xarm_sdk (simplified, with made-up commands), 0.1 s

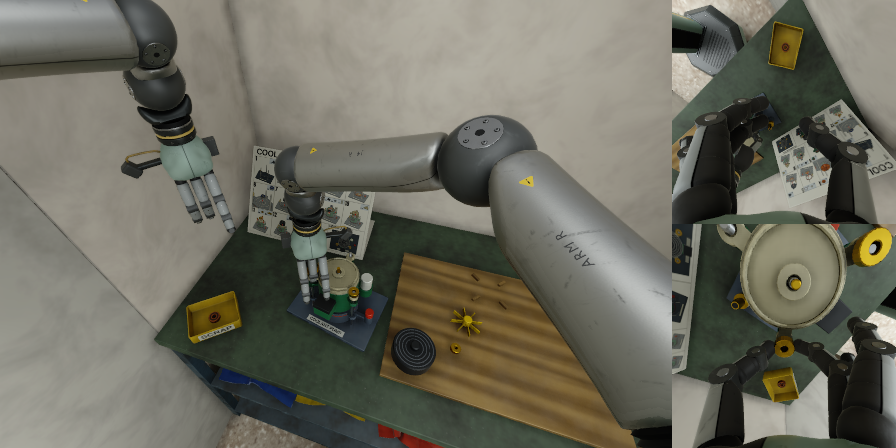R 572 54 1023, -1 1 -100, -98 -22 1, 18, tips 0 -18 145, 23 77 145, 0 17 146, -23 77 145. L 588 251 1224, 0 0 -100, 87 49 0, 35, tips 0 27 145, 23 -26 146, 0 -26 146, -23 -103 129. Base. Head -1 45. Camera 138 1 1619, 70 -1 -71, -2 -100 0
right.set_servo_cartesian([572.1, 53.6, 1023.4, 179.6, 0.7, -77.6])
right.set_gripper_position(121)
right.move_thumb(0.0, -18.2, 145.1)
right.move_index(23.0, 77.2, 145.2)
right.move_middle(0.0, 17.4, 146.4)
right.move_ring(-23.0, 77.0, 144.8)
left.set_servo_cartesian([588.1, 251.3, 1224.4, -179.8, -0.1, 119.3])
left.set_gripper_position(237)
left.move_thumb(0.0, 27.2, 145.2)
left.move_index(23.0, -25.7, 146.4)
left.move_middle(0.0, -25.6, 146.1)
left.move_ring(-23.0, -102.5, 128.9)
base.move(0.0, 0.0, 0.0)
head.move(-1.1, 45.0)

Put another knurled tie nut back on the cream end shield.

right.set_servo_cartesian([571.6, 52.9, 1024.4, 179.6, 0.7, -77.6])
right.set_gripper_position(21)
right.move_thumb(0.0, -8.7, 141.9)
right.move_index(23.0, 78.1, 145.0)
right.move_middle(0.0, 2.7, 141.2)
right.move_ring(-23.0, 77.1, 144.7)
left.set_servo_cartesian([588.2, 250.9, 1224.4, -179.7, -0.1, 119.3])
left.move_thumb(0.0, 27.0, 145.3)
left.move_index(23.0, -26.1, 146.3)
left.move_middle(0.0, -25.8, 146.0)
left.move_ring(-23.0, -102.6, 128.8)
base.move(0.1, -0.1, 0.0)
